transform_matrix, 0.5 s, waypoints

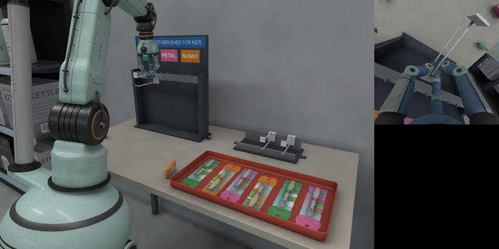R 429 151 311, 2 -2 -100, -2 100 -2, 0, tips 0 -7 146, 6 3 147, -6 3 147. Base. Camera -430 -619 493, 78 53 -34, 55 -83 -3
matrix: -0.999 -0.023 0.024 0.429 -0.024 1.000 -0.017 0.151 -0.023 -0.017 -1.000 0.311; gripper: 0.000; thumb: 0.000 -0.007 0.146; index: 0.006 0.003 0.147; middle: -0.006 0.003 0.147
base: 0.000 0.000 0.000

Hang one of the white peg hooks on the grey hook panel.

matrix: -0.999 -0.030 0.026 0.467 -0.030 1.000 -0.010 0.287 -0.025 -0.011 -1.000 0.349; gripper: 0.001; thumb: 0.000 0.001 0.142; index: -0.006 -0.004 0.139; middle: 0.006 -0.004 0.139
